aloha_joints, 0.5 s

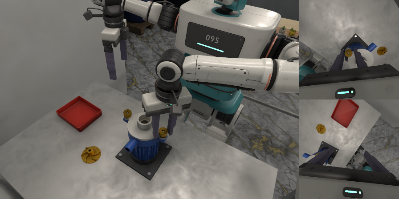R joints 120 67 -94 123 -67 103 124, 340 -280 279, 0 0 -100, -91 -42 0, 128. L joints 109 13 -102 87 -71 83 -55, 454 10 202, 0 -1 -100, 80 -60 1, 39. Torso joints 347. Base. Camera 785 188 708, -59 -41 -69, -59 81 2
[1.907, 0.219, -1.783, 1.526, -1.237, 1.450, -0.962, 0.31, 2.102, 1.163, -1.645, 2.142, -1.163, 1.799, 2.157, 1.00, 0.347, 0.000, 0.000, 0.000]

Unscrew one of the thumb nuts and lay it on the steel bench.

[1.833, 0.229, -1.690, 1.523, -1.314, 1.523, -2.047, 0.31, 2.100, 1.163, -1.646, 2.143, -1.165, 1.798, 2.158, 1.00, 0.347, 0.000, 0.000, 0.000]
